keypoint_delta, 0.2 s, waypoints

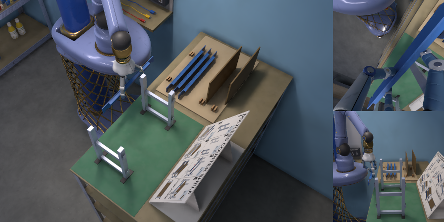R -162 1107 881, -2 100 4, 81 4 -59, 86, tips 0 10 134, 62 34 146, -62 36 148. Base. Camera 1259, 1 83 55, 100 -1 0

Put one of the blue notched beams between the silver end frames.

R475507446496499498496501498t500508492i500494501m503493502 B500500500
